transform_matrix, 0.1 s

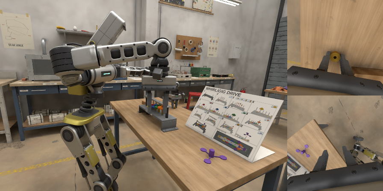R 500 -322 245, 0 0 -100, -93 -37 0, 43. L 501 519 17, 0 0 -100, -75 -67 0, 29. Base. Camera 592 -811 407, -27 94 -22, 96 29 2
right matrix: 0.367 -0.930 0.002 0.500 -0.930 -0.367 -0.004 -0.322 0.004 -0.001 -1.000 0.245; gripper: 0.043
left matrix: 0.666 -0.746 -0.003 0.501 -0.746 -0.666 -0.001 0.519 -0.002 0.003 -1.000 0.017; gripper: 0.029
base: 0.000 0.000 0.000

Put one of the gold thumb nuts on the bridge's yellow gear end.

left matrix: 0.666 -0.746 -0.003 0.501 -0.746 -0.666 0.000 0.519 -0.002 0.002 -1.000 0.026; gripper: 0.019
